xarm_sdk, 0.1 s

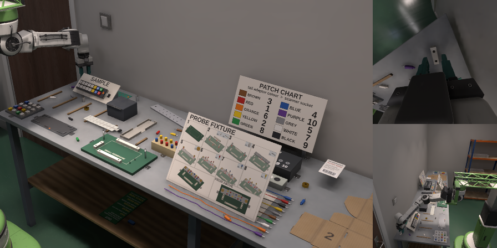R 945 223 47, 0 0 -100, 94 -35 0, 34. Base. Camera -664 -1680 1079, 71 50 -49, 59 -81 3
arm.set_servo_cartesian([944.5, 222.7, 47.4, -179.9, -0.1, 69.6])
arm.set_gripper_position(305)
base.move(0.0, 0.0, 0.0)

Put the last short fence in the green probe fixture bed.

arm.set_servo_cartesian([944.5, 221.4, 43.7, -180.1, -0.2, 69.6])
base.move(0.1, 0.0, 0.0)
